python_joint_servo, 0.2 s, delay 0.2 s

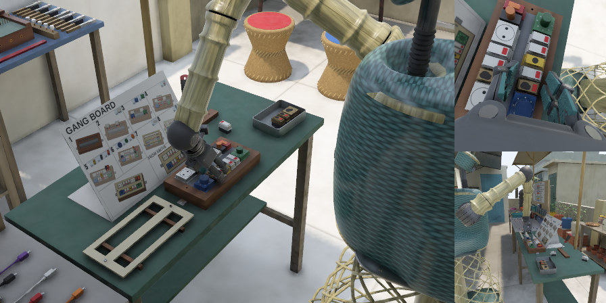R joints 126 -7 36 110 -57 -64 -3, 575 -3 871, -7 -53 -85, -99 13 0, 56. Torso joints 641. Base. Camera -111 1146 1905, 39 -71 -59, -88 -47 -2
arm.servo_j([2.197, -0.119, 0.634, 1.924, -0.996, -1.110, -0.045])
arm.gripper.move(0.056)
torso.move(0.641)
base.move(0.000, 0.000, 0.000)

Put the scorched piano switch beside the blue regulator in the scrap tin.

arm.servo_j([2.198, -0.118, 0.634, 1.925, -0.996, -1.109, -0.045])
arm.gripper.move(0.018)
